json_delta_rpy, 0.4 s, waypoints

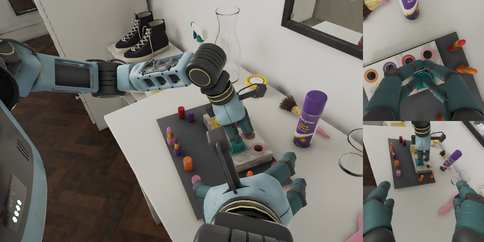R 421 -112 252, 39 64 -66, 92 -23 32, 112, tips 19 -66 131, 19 66 131, -19 66 131, -19 -66 131. L 544 114 85, 36 -12 -92, -34 -94 -1, 0, tips 19 5 132, 19 -7 132, -19 -14 129, -19 6 129. Camera 305 -282 572, 16 71 -69, 95 -31 -10

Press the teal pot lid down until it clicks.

{"right": {"position": {"x": 2.3, "y": 0.3, "z": -0.6}, "rotation": {"roll": -0.1, "pitch": 0.1, "yaw": 0.0}}, "left": {"position": {"x": -0.1, "y": -1.4, "z": -2.6}, "rotation": {"roll": -0.5, "pitch": 0.3, "yaw": -0.5}, "thumb": {"thumb_x": 0.0, "thumb_y": -3.0, "thumb_z": -2.0}, "index": {"index_x": 0.0, "index_y": 5.3, "index_z": -2.4}, "middle": {"middle_x": 0.0, "middle_y": 4.1, "middle_z": 0.6}, "ring": {"ring_x": 0.0, "ring_y": -1.4, "ring_z": 0.2}}}
